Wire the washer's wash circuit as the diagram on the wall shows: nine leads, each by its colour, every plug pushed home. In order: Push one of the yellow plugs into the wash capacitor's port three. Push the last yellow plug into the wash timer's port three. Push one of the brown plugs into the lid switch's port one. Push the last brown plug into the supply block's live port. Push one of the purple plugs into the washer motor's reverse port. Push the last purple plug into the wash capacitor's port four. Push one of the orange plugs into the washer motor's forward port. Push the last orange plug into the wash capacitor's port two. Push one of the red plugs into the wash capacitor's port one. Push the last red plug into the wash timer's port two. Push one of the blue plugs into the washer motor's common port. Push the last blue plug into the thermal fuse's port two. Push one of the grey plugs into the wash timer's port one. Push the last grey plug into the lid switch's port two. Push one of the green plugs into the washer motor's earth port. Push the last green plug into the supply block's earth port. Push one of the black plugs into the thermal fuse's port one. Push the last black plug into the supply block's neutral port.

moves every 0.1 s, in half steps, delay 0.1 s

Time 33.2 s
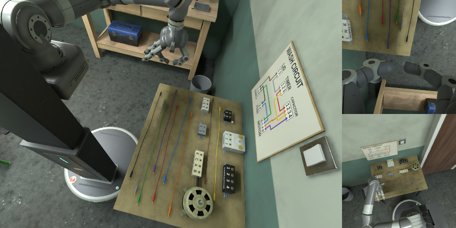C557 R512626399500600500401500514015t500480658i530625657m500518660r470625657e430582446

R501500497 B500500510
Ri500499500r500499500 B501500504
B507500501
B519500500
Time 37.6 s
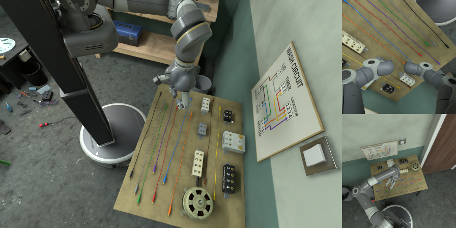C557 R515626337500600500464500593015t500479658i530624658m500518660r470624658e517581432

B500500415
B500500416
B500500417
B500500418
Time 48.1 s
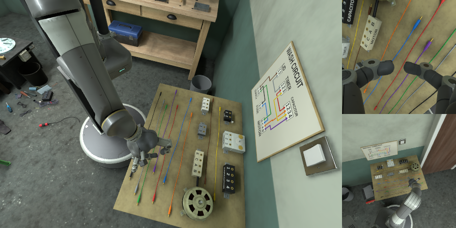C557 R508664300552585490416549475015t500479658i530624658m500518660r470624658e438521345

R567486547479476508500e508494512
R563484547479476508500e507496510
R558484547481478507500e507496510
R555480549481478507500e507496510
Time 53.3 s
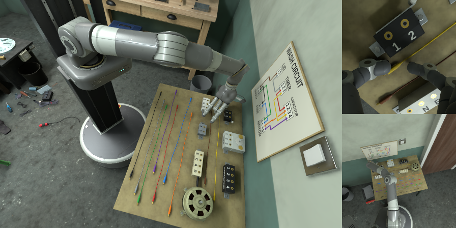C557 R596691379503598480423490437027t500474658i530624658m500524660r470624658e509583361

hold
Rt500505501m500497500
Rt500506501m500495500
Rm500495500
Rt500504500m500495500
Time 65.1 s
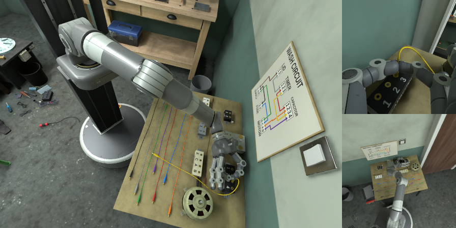C557 R587673278529518406405494470000t500489659i530595676m500506662r470595676e496594336

R496534511
R495546513
R495558513
R497560512
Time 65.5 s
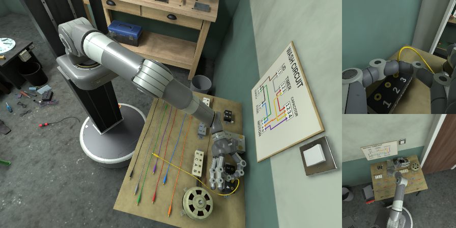C557 R587673279529517406405494470000t500489659i530595676m500506662r470595676e496594336

hold
hold
R496548511
R497536512
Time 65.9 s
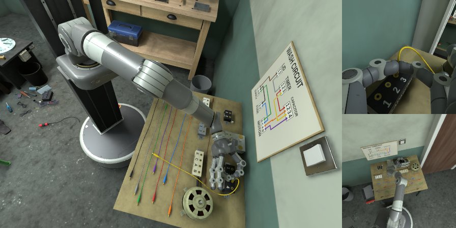C557 R587673279529517406405494470000t500489659i530595676m500506662r470595676e497595336

R497526512
R498518514
R498524514
R499536516
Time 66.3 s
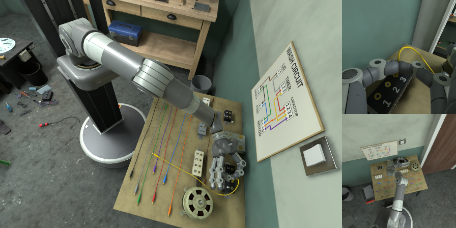C557 R587673279528519406405493470000t500489660i530595676m500506662r470595676e496593336

R497548517e504530500
R497560517
R496562515
hold
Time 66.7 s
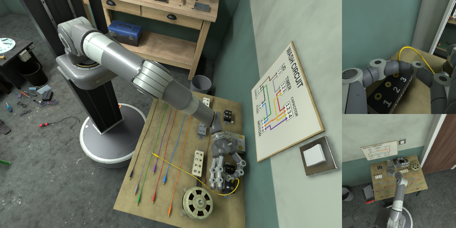C557 R587673279529516406405494470000t500489660i530595676m500506662r470595676e496595336

hold
R496546515t500517488m500474481
R496530515
R498516514t500516489m500476483
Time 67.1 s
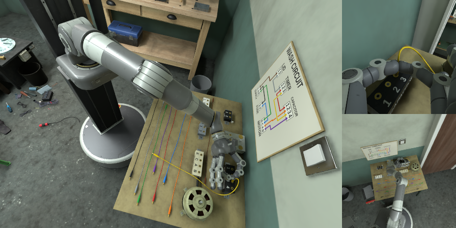C557 R587673279529517406405494470000t500489660i530595676m500506662r470595676e496595336

R498504514t500515489m500477483
R498500514t500510491i500508496m500485487r500508496
Rt500499496i500517491m500500494r500517491
Rt500492498i500528482m500511497r500528482
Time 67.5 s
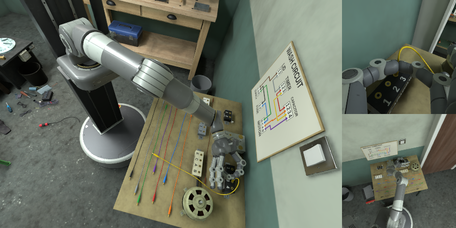C557 R587673279528520406405493470000t500488660i530598675m500506662r470598675e496592335

R498504510t500491499m500513499
Rt500492499i500514488m500512501r500514488
Rt500496499m500506501
hold
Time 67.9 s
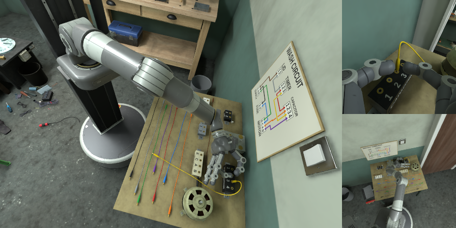C557 R587673281529521406405493469014t500480659i530622659m500518660r470622659e496591336

R500500496
R503500483505502502500m500499500
R507502472511502504500
R506500481i500500501r500500501
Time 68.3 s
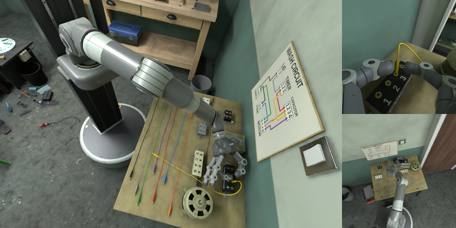C557 R587673278527524407405493470015t500480657i530624657m500518660r470624657e495591335

R505500496
Ri500500501r500500501
hold
hold
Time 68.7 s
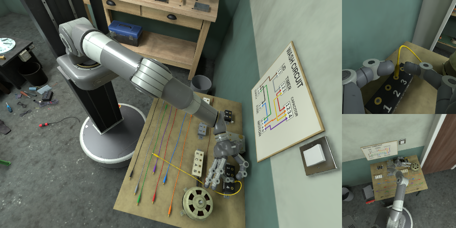C557 R588673277527526407405493470015t500479657i530625657m500518660r470625657e495591334

R501502497i500501499r500501499
R502502495t500504500m500496500r500501499
Rt500505500m500495500
hold
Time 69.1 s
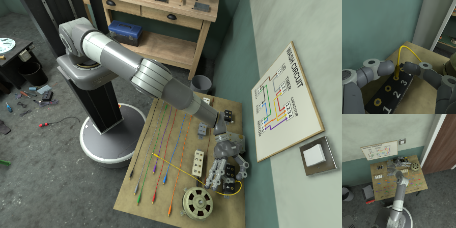C557 R589674276527526407405493470012t500481657i530623658m500516660r470623658e495591334

Rt500504500m500495500
Rt500503500m500495500
Rt500503500m500495500
Rt500504500m500495500
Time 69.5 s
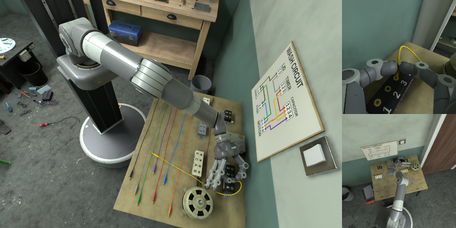C557 R589674276527526407405493470001t500485658i530623658m500510660r470623659e495591334

Rt500504500
Rt500499500m500499500
R497502504t500504497i500499500m500492495r500500499
R496504506t500509494i500496503m500485491r500497503
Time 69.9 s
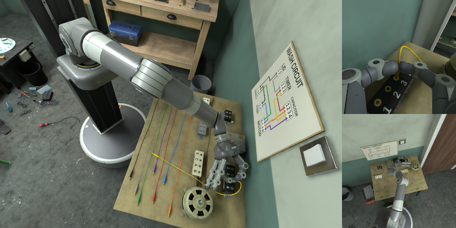C557 R588674276527526407405493470000t500486658i530623659m500508660r470622659e495591334

R498506505t500513492i500492506m500481487r500493506
R499510503i500493506m500481488r500492506
R498510501i500495504r500492506
Ri500497502r500493505
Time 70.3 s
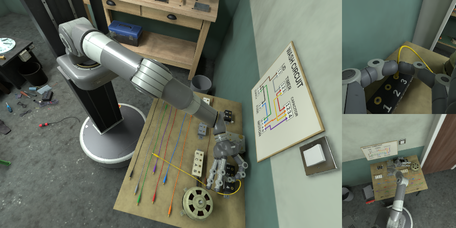C557 R588674277527525407405493470000t500486659i530612668m500507660r470615666e495592335

R498508501503500501500i500497502r500493505
hold
R499510503t500515490i500498501m500478485
R497516504t500517489i500498501m500476483r500499500
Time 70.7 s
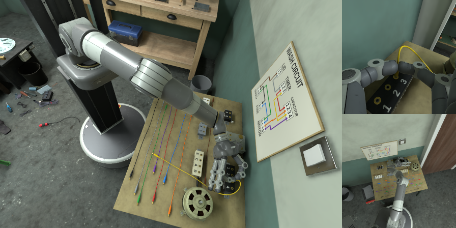C557 R588674277527526407405493470000t500486659i530609670m500507660r470608671e495591334

R495522504t500517488i500497502m500475482r500501499
R497530504i500496502r500501499
R497536504t500517488r500497502
R495536504
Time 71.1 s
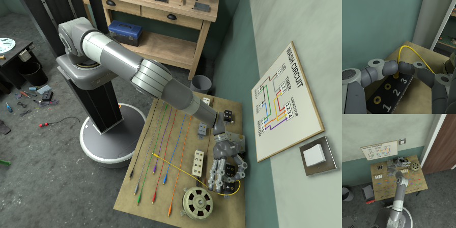C557 R588675277528525407405493470000t500486659i530605672m500507660r470607670e495592335

Ri500496502r500496502
hold
Ri500496502
Ri500496502r500497501
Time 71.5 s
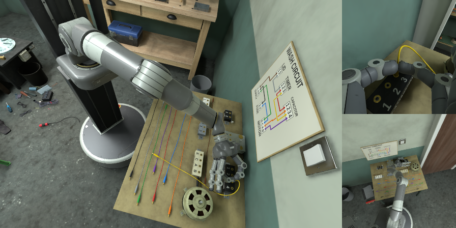C557 R588675277528525407405494470000t500486659i530600674m500507660r470602673e495593335

R495534504
R496540506i500497501r500496502
Rr500495502
hold
Ri500498501
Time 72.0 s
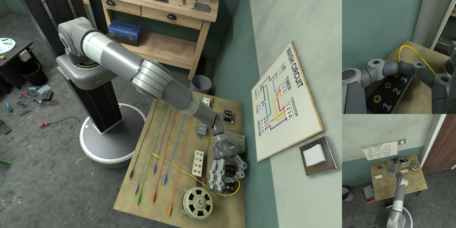C557 R588675277528524407405494470000t500487659i530596676m500507660r470598675e496594335

hold
R497540508
R497530508t500516489m500477484r500499500
R497518508t500515490m500478485
R496508506m500478486
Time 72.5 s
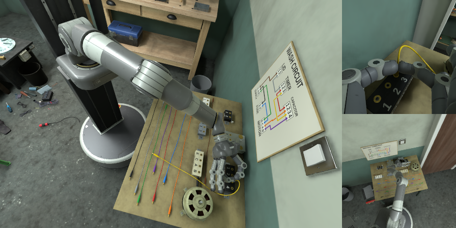C557 R588675277528524407405494470000t500487659i530595677m500507660r470595676e496593335

R496498506t500514490m500479486e495494494
R496496506t500510493i500508496m500486490r500508496
Rt500501496i500520488m500500496r500517491
Rt500494499i500522487m500510499r500523487
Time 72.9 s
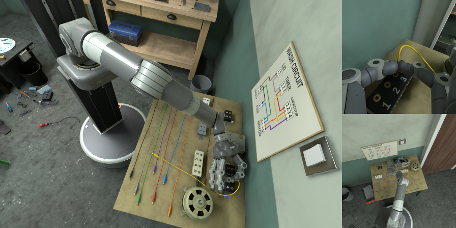C557 R588675277527526407405493470000t500486660i530595676m500507661r470595676e495592334

Rt500493499m500512500r500518489
Rt500493499i500514489m500512501r500514490
R499500498t500497500i500509492m500506501r500510492
Rm500502500
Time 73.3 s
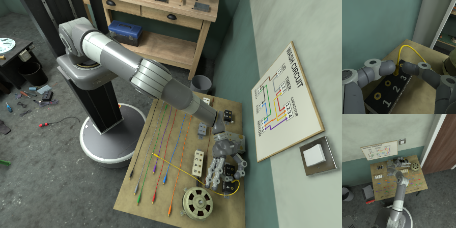C557 R588675278527526407405493470013t500481658i530618663m500517660r470618663e495592334

R498496501t500501500m500499500
R494482519503500501500
R488464535508500503500
R480444541516500506500
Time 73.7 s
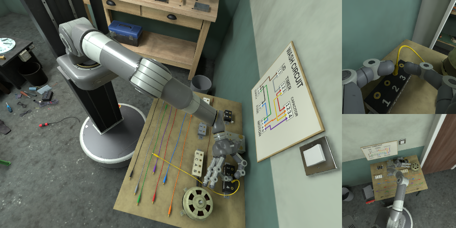C557 R587673279527527408405493470015t500480658i530624657m500518660r470625657e494589334

R467436538523498507500
R443448534527492509500e432404471
R423468533529488510500e415410461
R414478533530486512500e406414466
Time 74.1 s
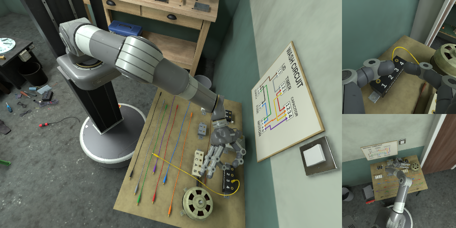C557 R579662288529542414406493466014t500480658i530624657m500518660r470625657e484570330

R414480533531484514500e404418476
R414484533529484515500e400426482
R413484531529484515500e401434488
R411486532530484516500e401442493
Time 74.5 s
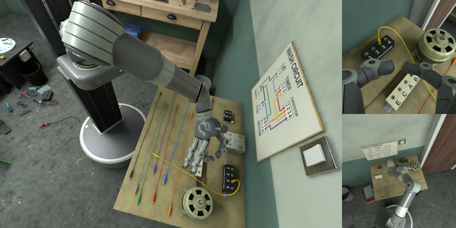C557 R560657296533562429412493453014t500480658i530624657m500518660r470625657e463552324

R411488532529486519500e402446499
R411492532529486519500e407454505
R413494531529484519500e410460508
R413494531527484520500e414468506
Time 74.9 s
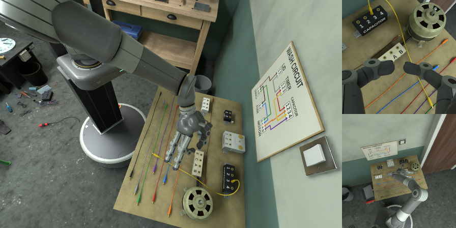C557 R540655303531579448419494442014t500480658i530624657m500518660r470625657e442540324

R414496533527484520500e418480504
R414500533527484523500e423490502
R414502533525484524500e428500497
R413500531525484524500e431504496
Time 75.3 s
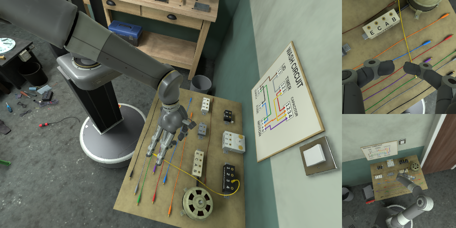C557 R521655311523592468428494431014t500480658i530624657m500518660r470625657e424535325

R419500530524484522500e441508493
R450500520516490515500
hold
hold
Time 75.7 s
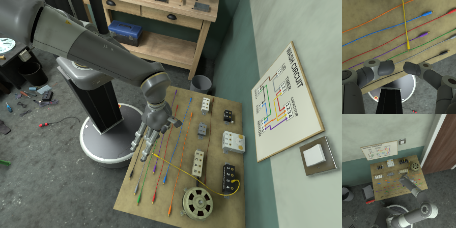C557 R504655317512598484436495423014t500480658i530624657m500518660r470625657e412536325

hold
R500536482499496503500
R502574468497492504500
R506586462497492504500e525560450
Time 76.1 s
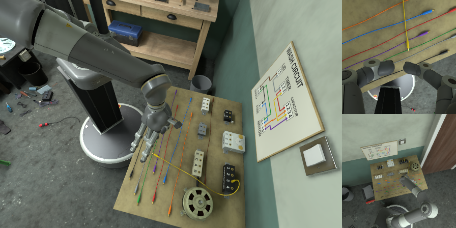C557 R504658316511598484437494422014t500480658i530624657m500518660r470625657e413538323

R503582461497492504500
R502580463497492504500
R503578465496492502500
R503568474496494502500e516552470
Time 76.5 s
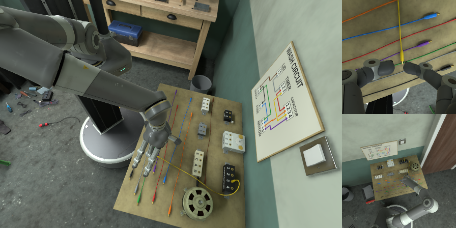C557 R505676307509598483443491419014t500480658i530624657m500518660r470625657e419551313

R499552485
R499540494
R502530499
R500516500
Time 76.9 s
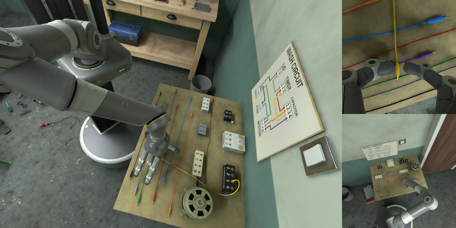C557 R506689304508598482445490417014t500480658i530624657m500518660r470625657e423560307

R500504500
hold
Rt500504500m500496500
Rt500505500
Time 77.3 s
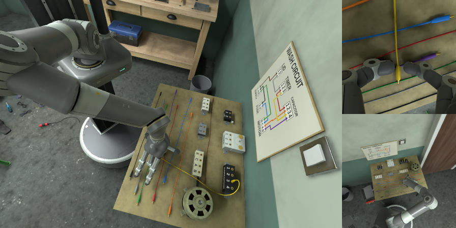C557 R506691304508598482445490417014t500480658i530624657m500518660r470625657e424561307

Rm500496500
Rt500504500m500496500
Rt500504500m500496500
Rm500496500
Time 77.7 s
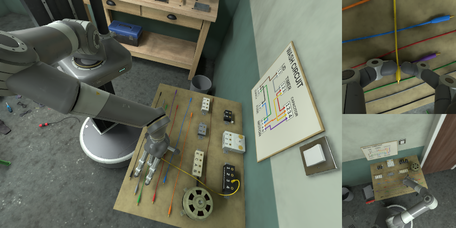C557 R506691304508598482445490417004t500485658i530624657m500513660r470625657e424561307

Rt500504500m500496501
Rt500504500m500496501
R500498500t500501499i500500501m500498499r500499501
R500488500t500502498i500497503m500495497r500497502
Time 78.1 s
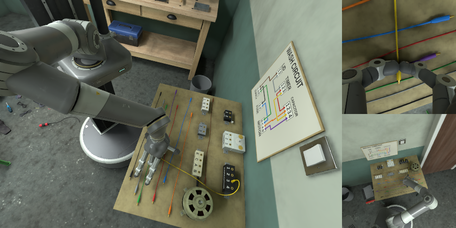C557 R506691304508598482445490417000t500489658i530624657m500509661r470625657e423561307

R500474500t500503498i500495504m500494497r500496503
R500456500t500504498i500493506m500494497r500496504e484476512
R500448500i500492506m500494497r500492506
R498466501t500505497i500492506m500493496
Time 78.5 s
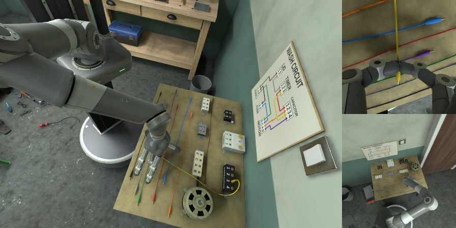C557 R506684304508598482445490417000t500489658i530619661m500508660r470621660e422558309

R501490502i500492506r500492506
Ri500492505m500492495r500492505
Rt500506497i500492505r500492505
R503494501i500492505r500492505
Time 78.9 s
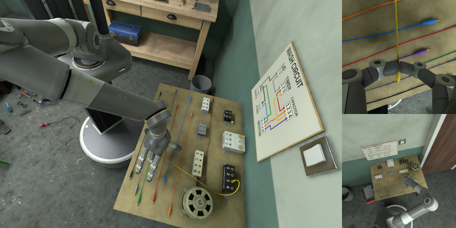C557 R506681304508598482445490417000t500489658i530610668m500508660r470611667e420555310

R517470503497500495500i500492505r500492505
R537446507492502488500i500492505m500491495r500492505
R564454513487504482500i500492504r500492504e521474516
R590474516483506475500r500493504e544492508
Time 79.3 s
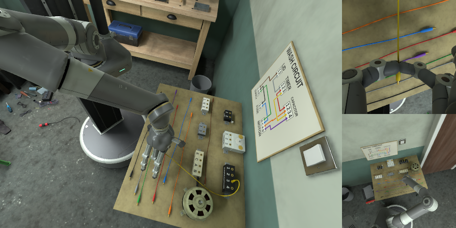C557 R514672305516596476443490419000t500489658i530600674m500508660r470601674e423550313

R603486519482506471500t500506496m500489494r500494503e560500504
R601486520479506470500t500508495i500497501m500487492e566506503
R602486522477508471500t500509494m500486491e572516501
R602486522477508471500t500510494m500484490e578526500
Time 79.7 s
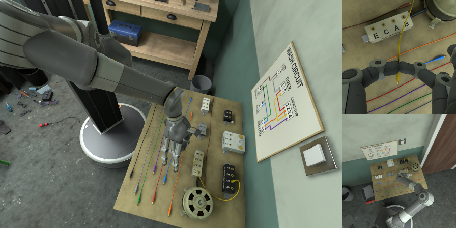C557 R534669308532587463437491423000t500489658i530595676m500508660r470595676e433550314

R604486521477508471500m500483489e581534503
R603486519474508470500t500511493i500501500r500501499e588540506
R603486519473508473500m500482488e592546511
R603486519473508473500m500481488
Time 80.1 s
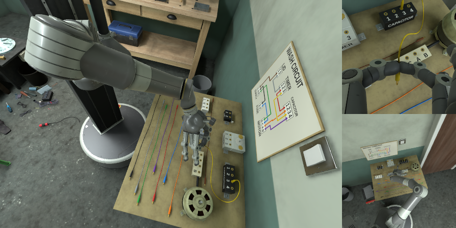C557 R557666313546571447431491429000t500490658i530595676m500508660r470595676e451557315

R604488521473508473500r500499500
R604488521473508473500e599558534
R600490518473506476500e594564539
R593494517473506476500e588566544
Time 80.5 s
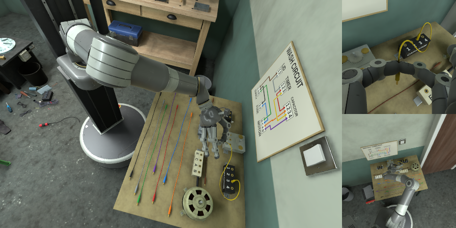C557 R583662317555547431424492435000t500490658i530596676m500508660r470594676e478571324

R579506513473506477500e576570541
R562520508477504480500
R542536500481502485500
R524546495483500488500
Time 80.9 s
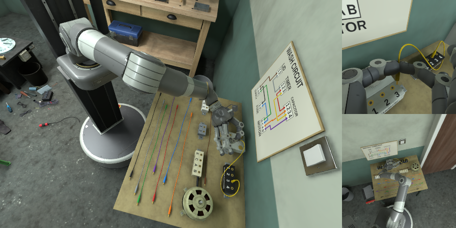C557 R597664319557528423421493439000t500490658i530596676m500508660r470594676e489582330

R512532497489500492500
hold
Rt500509494i500498501m500486491r500499501
Rt500506497m500491495
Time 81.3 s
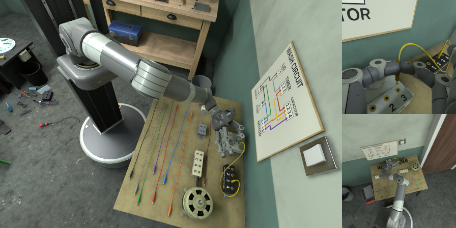C557 R600669319558521422421493439000t500490658i530596676m500508660r470594676e494591334

R499502498
Rt500505497m500492495r500501500
R499500498t500504498i500505497m500494497r500505498
R498500496i500509495r500509495
Ri500511494r500510494
